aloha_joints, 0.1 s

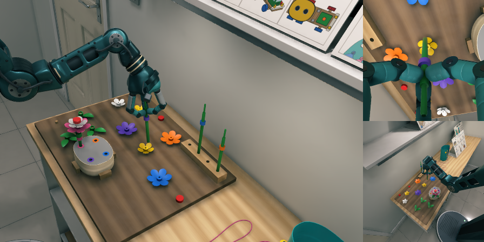R joints 9 22 91 -28 -78 -138, 552 -126 1015, 9 -3 -100, -61 79 -7, 5, tips 0 -10 135, 10 6 136, -10 6 136. Torso joints 840. Base. Camera 119 -850 1634, 49 62 -61, 82 -58 7
[0.155, 0.380, 1.591, -0.481, -1.359, -2.409, 0.03, 0.000, -0.010, 0.135, 0.010, 0.006, 0.136, -0.010, 0.006, 0.136, 0.840, 0.000, 0.000, 0.000]

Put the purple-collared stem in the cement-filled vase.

[0.131, 0.288, 1.741, -0.556, -1.518, -2.301, 0.00, 0.000, -0.005, 0.132, -0.003, 0.000, 0.125, 0.002, 0.000, 0.126, 0.840, 0.000, 0.000, 0.000]
